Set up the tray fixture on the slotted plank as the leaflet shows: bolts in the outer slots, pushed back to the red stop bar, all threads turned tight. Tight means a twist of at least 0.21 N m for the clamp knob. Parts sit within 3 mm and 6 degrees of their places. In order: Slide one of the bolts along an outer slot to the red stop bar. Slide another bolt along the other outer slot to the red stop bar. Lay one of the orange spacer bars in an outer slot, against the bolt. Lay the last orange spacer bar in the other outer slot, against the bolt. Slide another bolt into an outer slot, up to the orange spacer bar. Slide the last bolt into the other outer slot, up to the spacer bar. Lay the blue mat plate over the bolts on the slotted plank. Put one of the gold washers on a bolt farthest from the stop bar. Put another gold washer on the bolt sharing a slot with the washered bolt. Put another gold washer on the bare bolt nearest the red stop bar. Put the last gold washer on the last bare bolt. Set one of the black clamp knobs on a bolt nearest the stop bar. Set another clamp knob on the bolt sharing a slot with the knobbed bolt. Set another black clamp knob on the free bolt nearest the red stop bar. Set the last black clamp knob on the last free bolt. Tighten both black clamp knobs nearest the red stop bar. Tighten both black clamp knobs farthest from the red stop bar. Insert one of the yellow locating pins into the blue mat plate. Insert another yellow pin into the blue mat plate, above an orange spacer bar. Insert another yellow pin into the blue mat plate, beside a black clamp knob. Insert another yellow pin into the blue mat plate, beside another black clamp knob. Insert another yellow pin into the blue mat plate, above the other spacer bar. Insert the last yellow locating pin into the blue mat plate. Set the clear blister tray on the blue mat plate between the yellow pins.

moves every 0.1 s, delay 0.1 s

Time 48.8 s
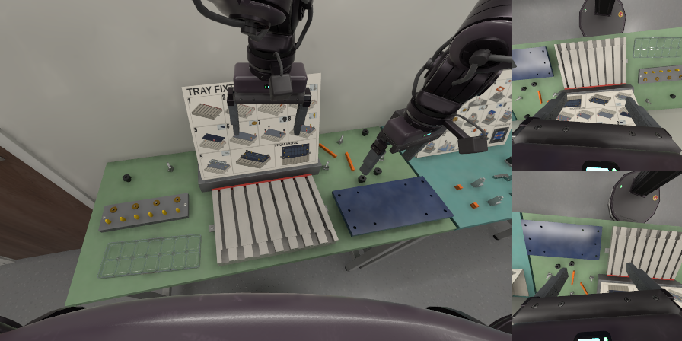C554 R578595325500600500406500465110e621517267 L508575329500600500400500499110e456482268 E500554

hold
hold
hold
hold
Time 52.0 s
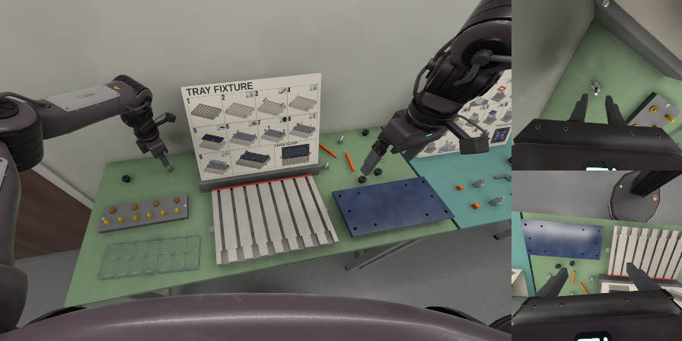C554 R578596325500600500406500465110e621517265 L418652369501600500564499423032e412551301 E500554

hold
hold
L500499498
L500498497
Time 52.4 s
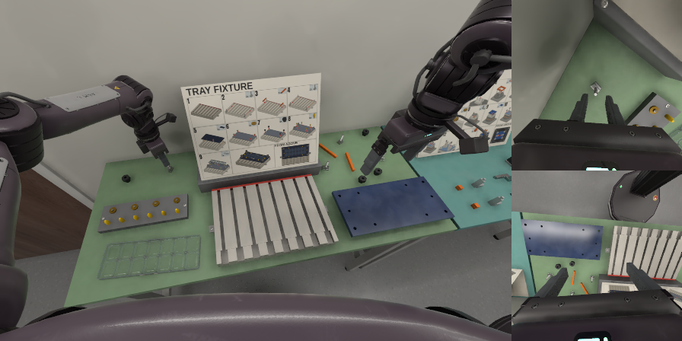C554 R578596325500600500406500465110e621517265 L418652369501600500564500423032e411551301 E500554

hold
hold
hold
L500513501500501501500
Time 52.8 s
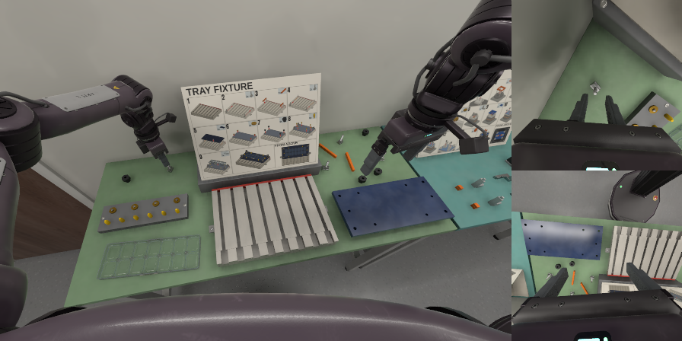C554 R578596325500600500406500465110e621517265 L418652369501600500564500423032e411551301 E500554

L500525503500503501500
L501522501
L501511499500501500500
L500504498
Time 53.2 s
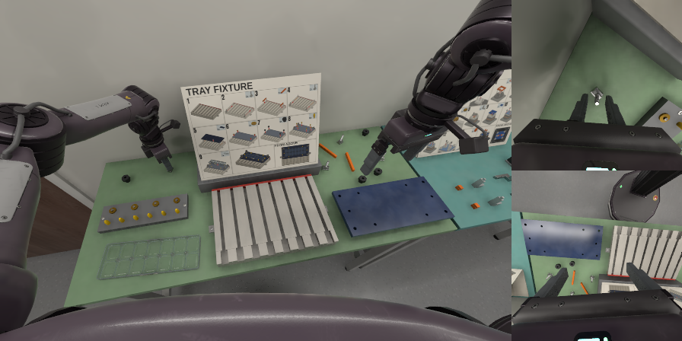C554 R578596325500600500406500465110e621517265 L418660370500600499562500421032e416556302 E500554

hold
hold
hold
L500499498500500500468
L500499498
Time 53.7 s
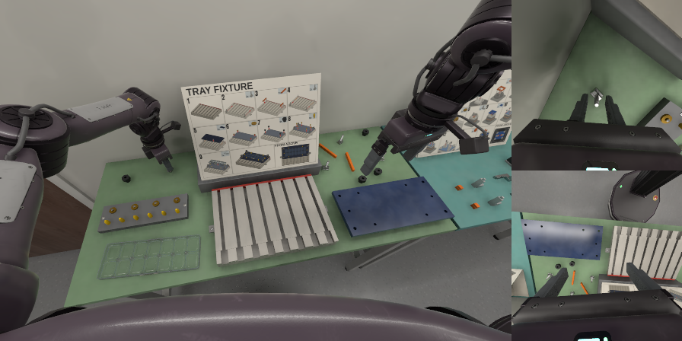C554 R578596325500600500406500465110e621517265 L418661371500600500561500421032e416557303 E500554

hold
hold
hold
hold
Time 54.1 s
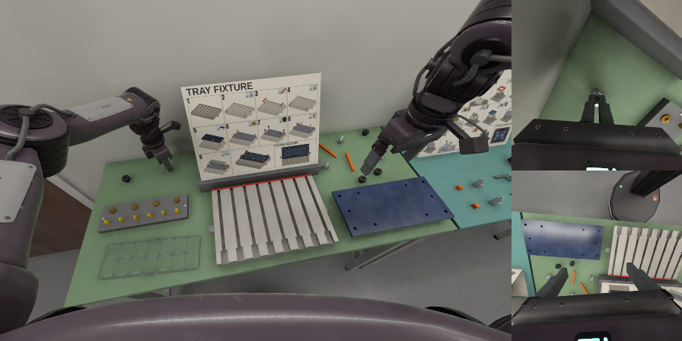C554 R578596325500600500406500465110e621517265 L418661370500600499561500421006e416557303 E500554

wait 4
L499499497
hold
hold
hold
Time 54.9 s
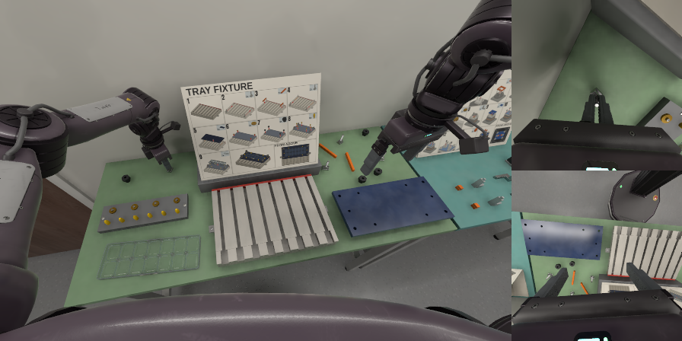C554 R578596325500600500406500465110e621517265 L418661370500600499561500421006e416557303 E500554

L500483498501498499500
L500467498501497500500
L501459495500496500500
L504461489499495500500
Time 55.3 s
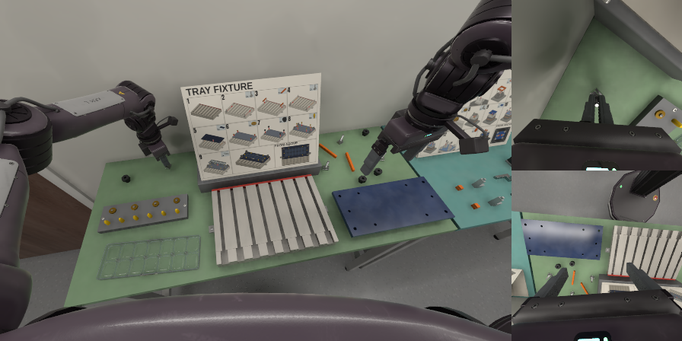C554 R578596325500600500406500465110e621517265 L418651370500600501564501423006e411549300 E500554

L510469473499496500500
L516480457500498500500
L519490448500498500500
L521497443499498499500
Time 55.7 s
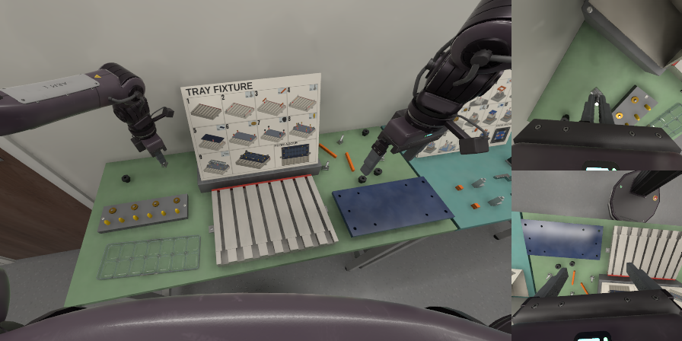C554 R578596325500600500406500465110e621517265 L425639354499600501568501427006e397543290 E500554

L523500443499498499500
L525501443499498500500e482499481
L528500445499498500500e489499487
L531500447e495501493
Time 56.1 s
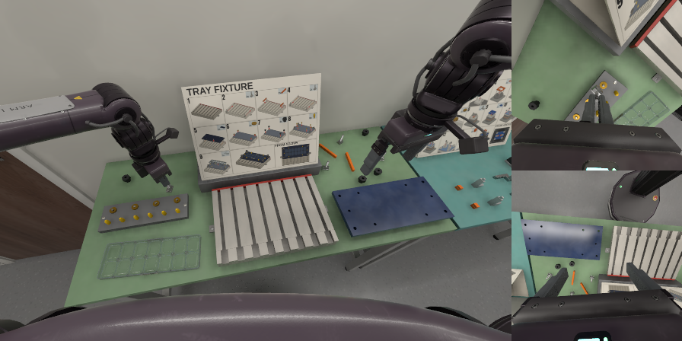C554 R578596325500600500406500465110e621517266 L434640332500600500570500429006e388543281 E500554

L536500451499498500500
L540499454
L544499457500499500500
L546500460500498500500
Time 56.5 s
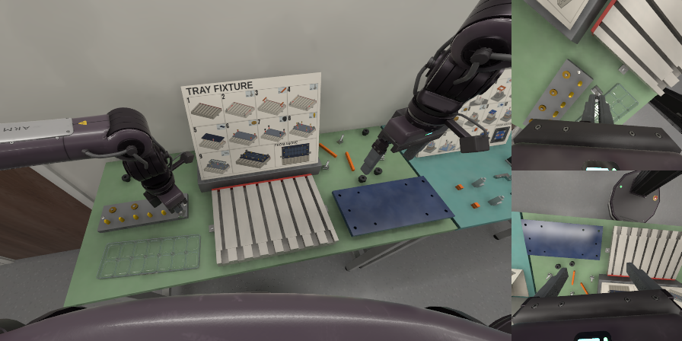C554 R578595325500600500406500465110e621517266 L451639312500600500572500430006e391543284 E500554

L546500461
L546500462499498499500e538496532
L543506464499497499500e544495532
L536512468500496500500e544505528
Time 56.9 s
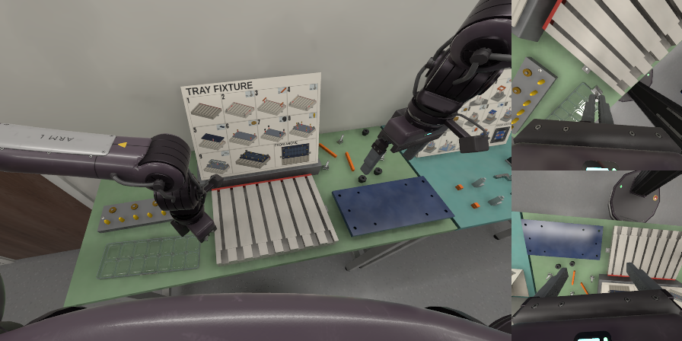C554 R578596325500600500406500465110e621517266 L471640295500600499574500432006e407543298 E500554

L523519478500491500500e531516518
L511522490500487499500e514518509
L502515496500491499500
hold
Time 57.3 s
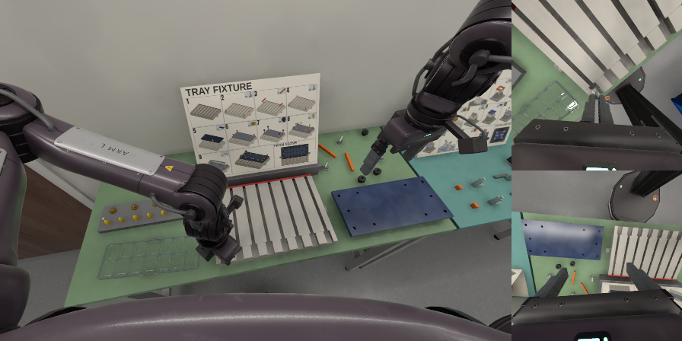C554 R578596325500600500406500465110e620517266 L480648288500600499582500443006e415549303 E500554

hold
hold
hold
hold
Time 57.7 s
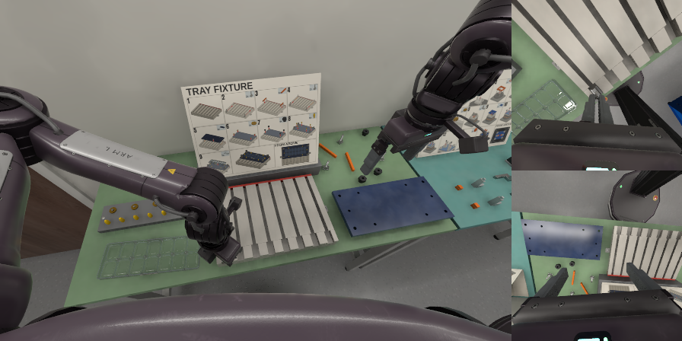C554 R578596325500600500406500465110e621517266 L480649288500600499583500444006e415549303 E500554

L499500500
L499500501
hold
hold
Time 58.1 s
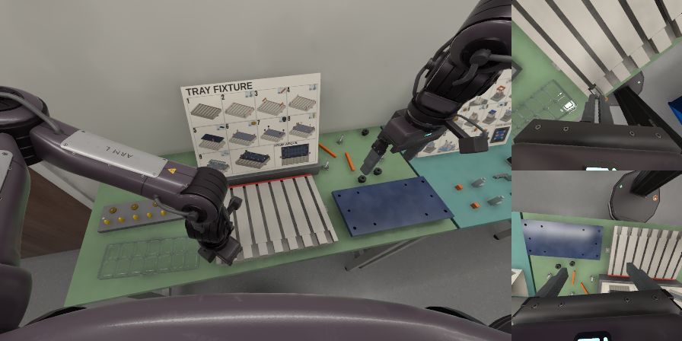C554 R578596325500600500406500465110e621517266 L480649288500600499583500444006e415549303 E500554

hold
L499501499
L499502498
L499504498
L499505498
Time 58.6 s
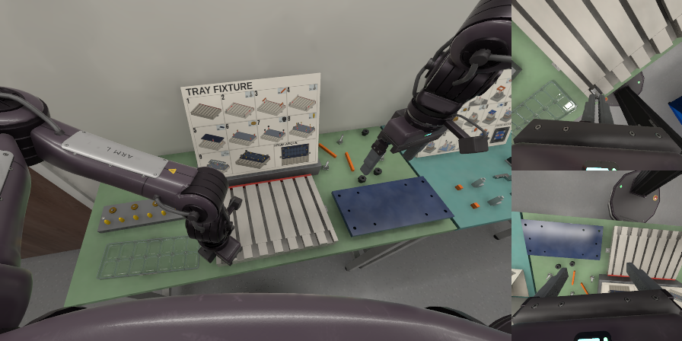C554 R578596325500600500406500465110e621517266 L480649288500600499583500444006e415550303 E500554

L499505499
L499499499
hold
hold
